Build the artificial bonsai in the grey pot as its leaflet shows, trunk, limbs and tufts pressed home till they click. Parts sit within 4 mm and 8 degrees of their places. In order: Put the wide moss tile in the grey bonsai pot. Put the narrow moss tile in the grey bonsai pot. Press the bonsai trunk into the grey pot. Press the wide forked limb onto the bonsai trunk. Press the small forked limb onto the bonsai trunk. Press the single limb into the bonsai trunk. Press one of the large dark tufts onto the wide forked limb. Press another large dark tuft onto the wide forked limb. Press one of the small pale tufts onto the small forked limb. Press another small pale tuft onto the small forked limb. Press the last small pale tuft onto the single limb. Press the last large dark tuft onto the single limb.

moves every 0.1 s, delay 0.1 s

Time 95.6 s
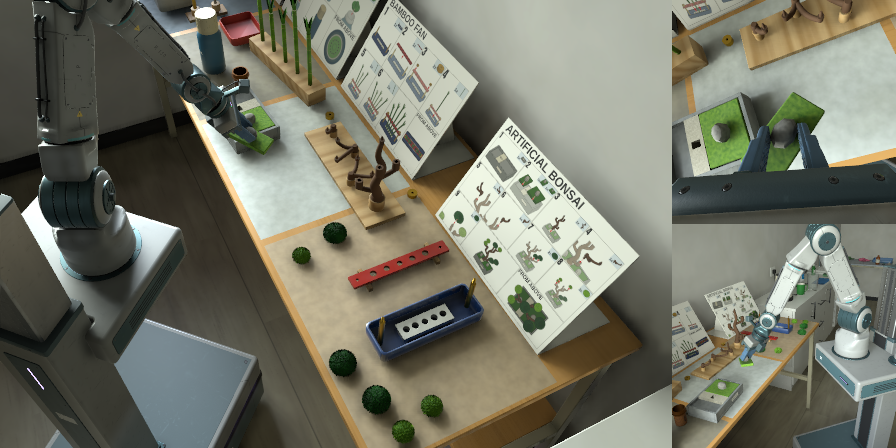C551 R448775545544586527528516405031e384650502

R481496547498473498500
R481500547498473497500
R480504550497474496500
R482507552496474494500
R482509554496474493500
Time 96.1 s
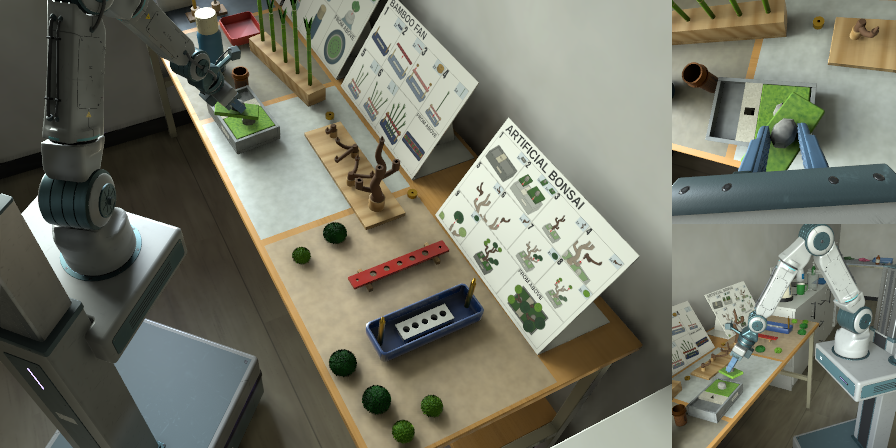C551 R438774570531586541569509428031e390651503

R483511555496476493500
R485513553497478493500
R487515546497482493500
R490517536498486494500
R494518520499492497500
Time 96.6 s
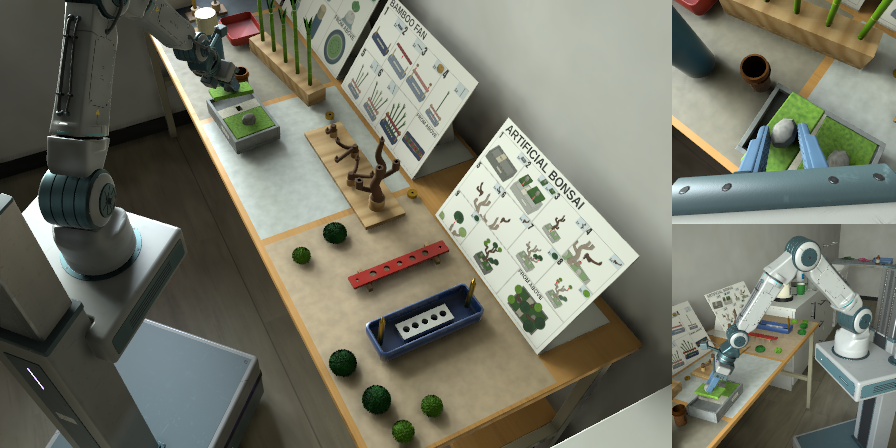C551 R431781596525586545591495459031e391662517

R498518508500497499500
R500511501
hold
R500500499
hold
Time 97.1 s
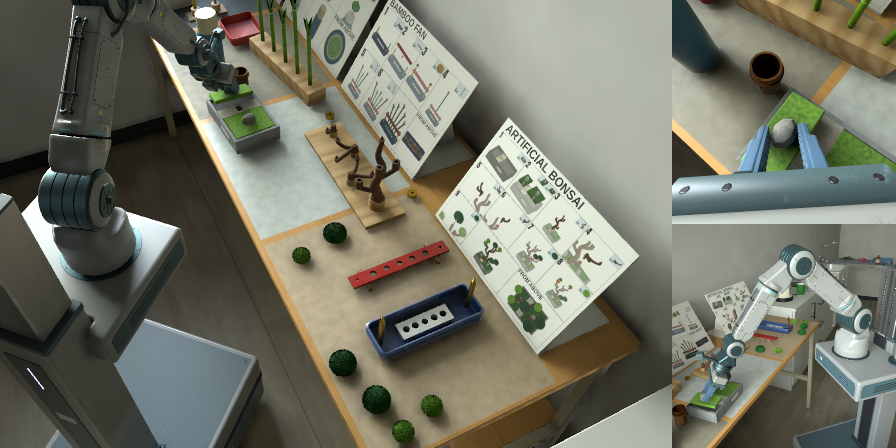C551 R430787600524585546593493464031e392668522

hold
R500501500
R501503500
R501504500499499500500
R500504500
R500504501500500500500
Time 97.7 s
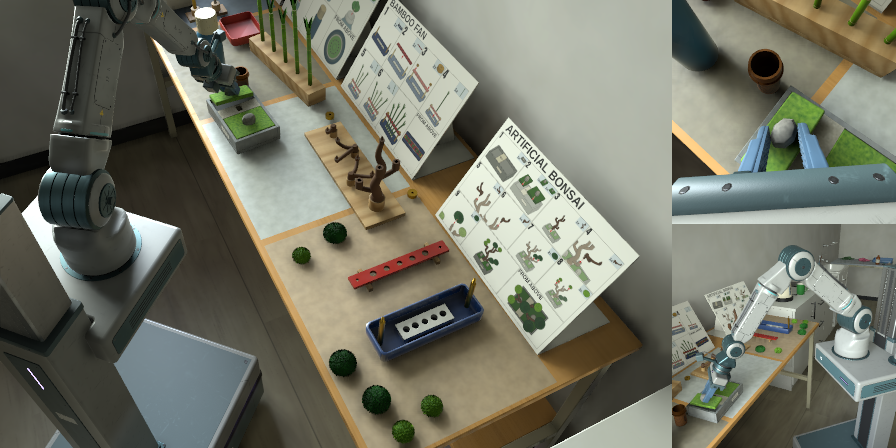C551 R430788600524586546593493465031e392669523

R501504503
R501503502501500500500
R501503500502500500500
R500503499504500501500
R500505498506500501500
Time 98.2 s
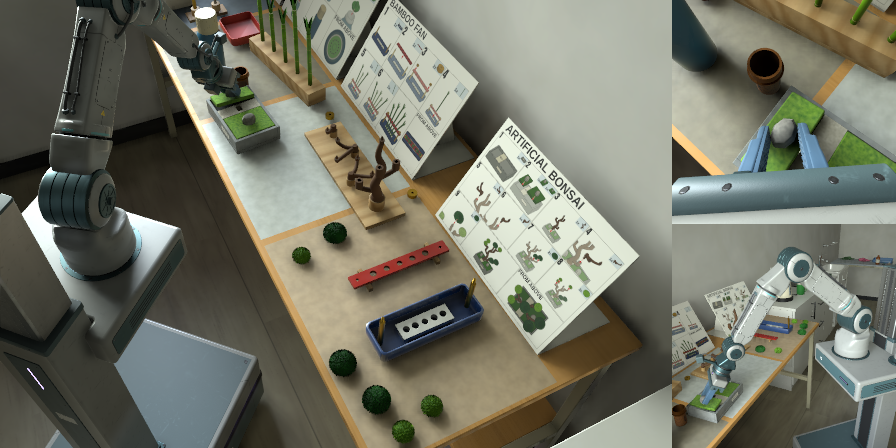C551 R431790601524585547593494464031e393670524

R500505498506500501500
R500505498506500500500
R500504499506500500500
R500504499506500501500
R500504498505500501500
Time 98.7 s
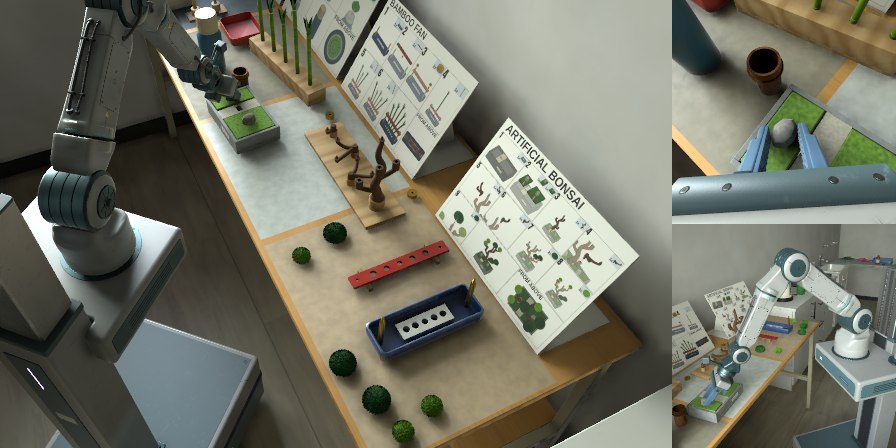C551 R431792600523579556593498464031e397671523

R500504499
R500503499501500500500
hold
R500500500
hold
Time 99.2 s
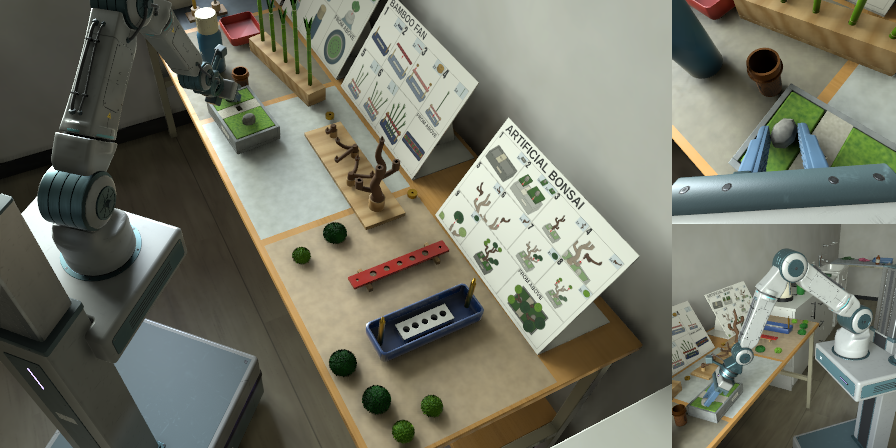C551 R431793600523577560593500464031e399672523

R500500500499500500500
hold
hold
hold
R500501500499500500514
hold
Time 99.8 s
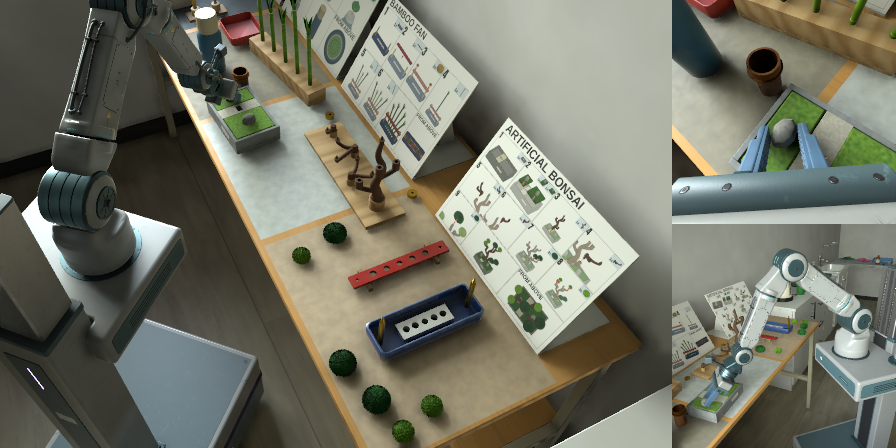C551 R431793600523577559593500464031e399672523

R500500500
R500492497
R499483492
R498472486
R500466481500501500485
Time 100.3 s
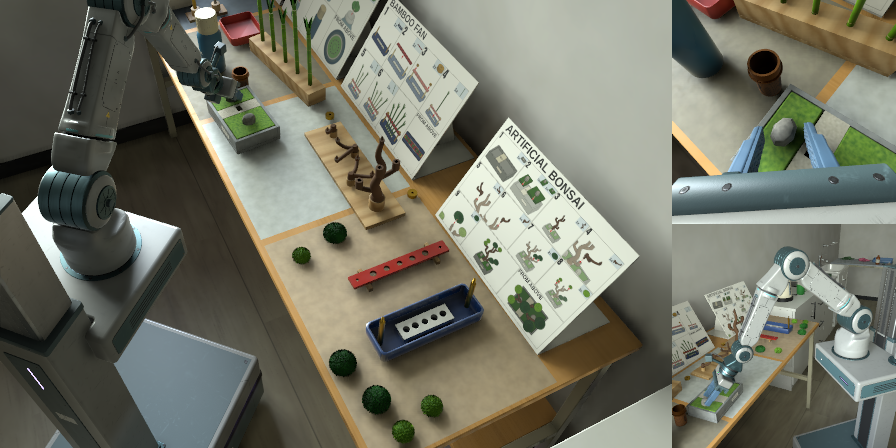C551 R430790598523578559593500464045e398669521

R507465472499503500500
R516468462498506501500
R523474455498508501500
R528480453498509501500
R531483453498509500500
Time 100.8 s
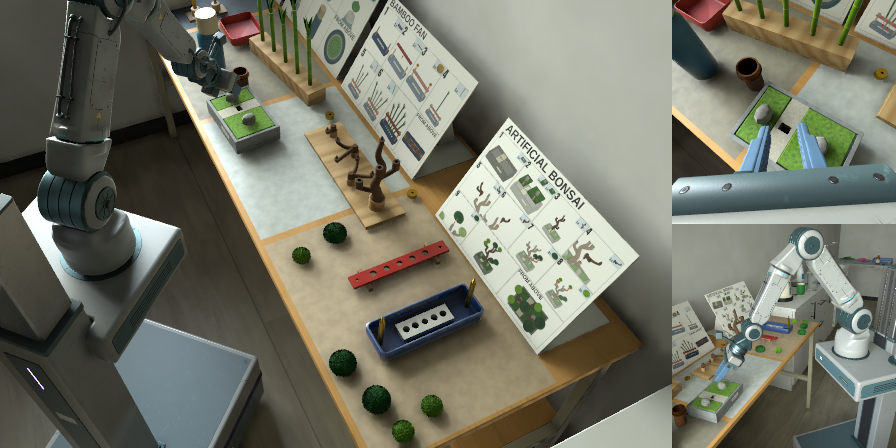C551 R435774582527579555590500457030e397654505

R534484454499510500500
R535484454499511500500
R536485456498511500500
R538485458498511500500
R540485458499511500500
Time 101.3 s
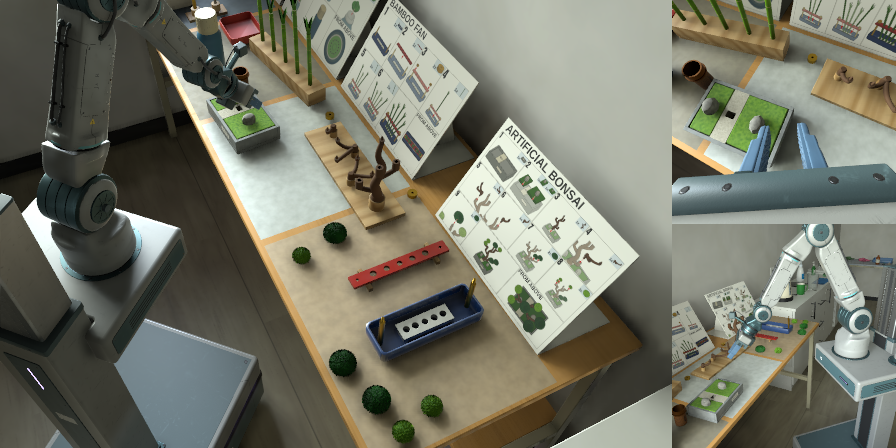C551 R452765558536580548581499442030e400646490

R542486459499512500500
R543486460499512500500
R543486463499511500500
R545485463500511500500
R546486465500511499500
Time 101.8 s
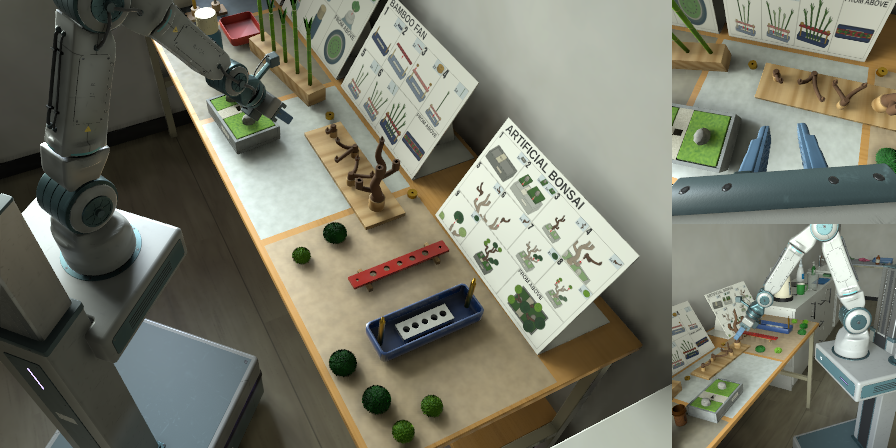C551 R473758537544581538568498426030e404642478

R547487467501510499500
R548487469501509499500
R550487468501509499500
R549487472501509498500
R549488474501508498500
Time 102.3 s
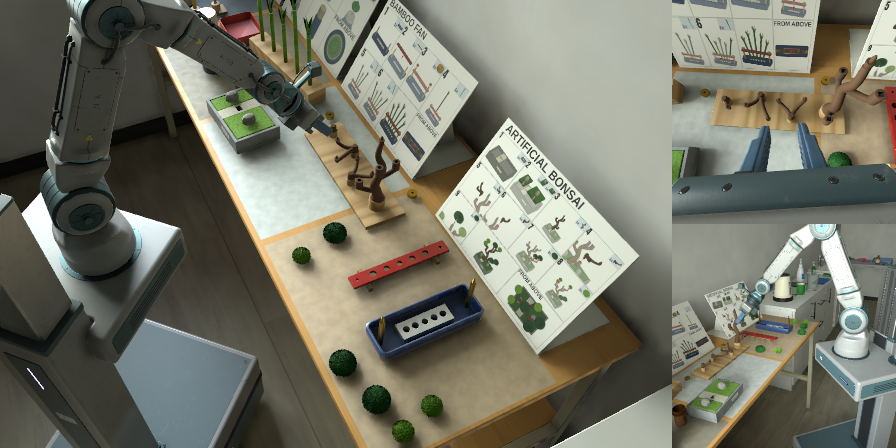C551 R497751519551580531554498416030e412642468

R546489477502507498500
R541490479502506498500
R532492484501504498500
R524494489501503499500
R514497493
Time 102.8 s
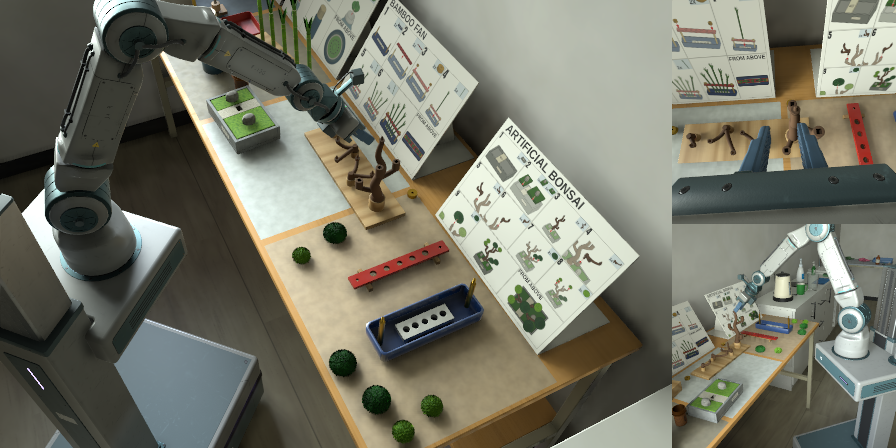C551 R519745508557577527543499410030e422646463

hold
hold
hold
R503506501
R505513503
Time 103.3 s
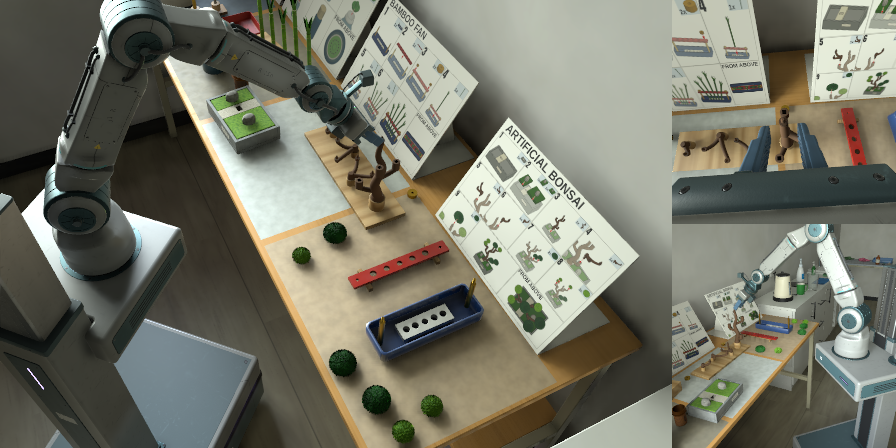C551 R523744506558577526542499409030e424647462

R507519504
R507521504
R507519503501500499500
R506517503
R505513502
